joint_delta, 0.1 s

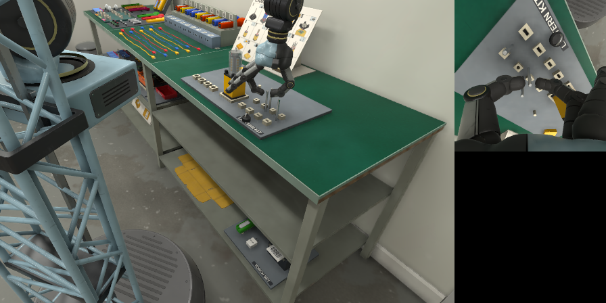R joints 49 39 15 114 -14 31 -128, 531 -343 877, -1 6 -100, -21 98 6, 17, tips 0 -21 158, 30 124 157, 0 19 160, -30 124 157. Torso joints 536. Camera -335 -523 1288, 75 27 -60, 36 -93 2

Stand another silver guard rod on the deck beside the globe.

R500500500500500500500491t500505500i500500500m500495500r500499501
